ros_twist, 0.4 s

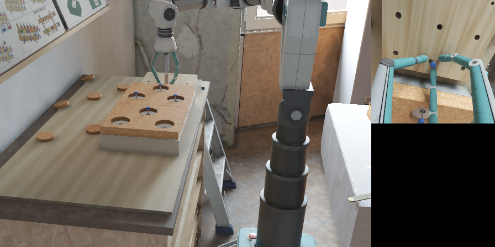R 474 -302 51, 0 0 -100, -96 27 0, 28, tips 0 -20 200, 18 10 200, -18 11 200. Base. Camera 169 1370 690, 12 -90 -43, -99 -14 1

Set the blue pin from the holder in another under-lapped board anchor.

twist: {linear: {x: -0.002, y: 0.001, z: -0.001}, angular: {x: 0.00, y: 0.00, z: 0.00}}
gripper: {position: 0.018}
thumb: {thumb_x: 0.000, thumb_y: 0.010, thumb_z: -0.003}
index: {index_x: -0.011, index_y: -0.006, index_z: -0.003}
middle: {middle_x: 0.007, middle_y: -0.007, middle_z: -0.002}
cmd_vel: {linear: {x: 0.000, y: 0.000}, angular: {z: 0.000}}
